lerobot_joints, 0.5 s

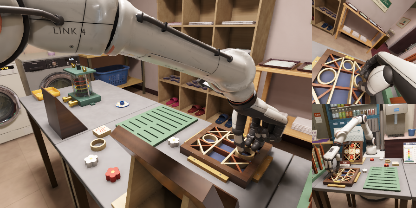R joints 15 27 85 -16 35 1, 770 -185 61, 2 -1 -100, 94 -35 3, 21, tips 22 45 177, 34 88 177, 9 87 178, -14 57 93, -30 55 85. Torso joints 304. Base. Camera 237 -324 416, 64 65 -40, 71 -71 -2
{"j1.pos": 15.2, "j2.pos": 26.8, "j3.pos": 84.5, "j4.pos": -15.7, "j5.pos": 35.1, "j6.pos": 0.9, "grip.pos": 15, "thumb_x.pos": 21.7, "thumb_y.pos": 45.5, "thumb_z.pos": 176.9, "index_x.pos": 33.5, "index_y.pos": 87.5, "index_z.pos": 177.5, "middle_x.pos": 9.3, "middle_y.pos": 87.2, "middle_z.pos": 178.2, "ring_x.pos": -14.0, "ring_y.pos": 57.1, "ring_z.pos": 93.4, "little_x.pos": -30.5, "little_y.pos": 55.2, "little_z.pos": 84.7, "t1.pos": 303.6, "forward.pos": 0.0, "left.pos": 0.0, "turn_left.pos": 0.0}

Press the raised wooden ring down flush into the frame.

{"j1.pos": 15.3, "j2.pos": 27.9, "j3.pos": 85.7, "j4.pos": -15.4, "j5.pos": 32.8, "j6.pos": 2.0, "grip.pos": 16, "thumb_x.pos": 20.6, "thumb_y.pos": 45.5, "thumb_z.pos": 176.9, "index_x.pos": 33.5, "index_y.pos": 87.5, "index_z.pos": 178.5, "middle_x.pos": 9.4, "middle_y.pos": 88.1, "middle_z.pos": 178.2, "ring_x.pos": -14.2, "ring_y.pos": 57.1, "ring_z.pos": 93.4, "little_x.pos": -29.9, "little_y.pos": 55.3, "little_z.pos": 85.2, "t1.pos": 303.3, "forward.pos": 0.1, "left.pos": 0.0, "turn_left.pos": 0.0}
